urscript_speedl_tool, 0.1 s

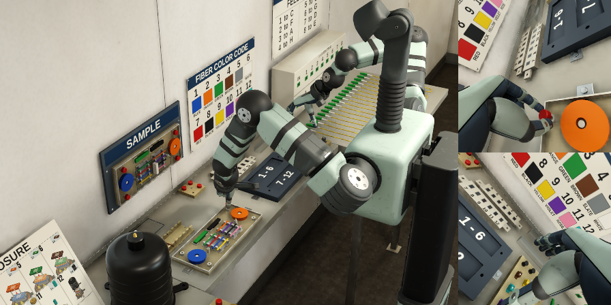R 217 1017 1864, 0 100 -1, -85 0 52, 81, tips 13 -10 103, 18 89 104, 3 90 105, -11 90 102. L -30 1154 1606, 0 100 5, 14 5 -99, 6, tips 13 -25 104, 14 -50 106, 5 -37 55, -9 -35 49. Base. Camera 1194, -1 52 85, 100 2 0

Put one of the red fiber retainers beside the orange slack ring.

speedl(in_tool([0.000, 0.000, 0.000, 0.00, 0.00, 0.00]), a=5) # right
rq_move(0) # right
set_thumb([0.000, 0.000, 0.000]) # right
set_index([0.000, 0.000, 0.000]) # right
set_middle([0.000, 0.000, 0.000]) # right
set_ring([0.000, 0.000, 0.000]) # right
speedl(in_tool([-0.003, 0.000, 0.013, 0.00, 0.00, 0.00]), a=5) # left
rq_move(255) # left
set_thumb([0.000, 0.000, 0.000]) # left
set_index([0.000, 0.000, 0.000]) # left
set_middle([0.000, 0.000, 0.000]) # left
set_ring([0.000, 0.000, 0.000]) # left
set_base([0.000, 0.000, 0.00])
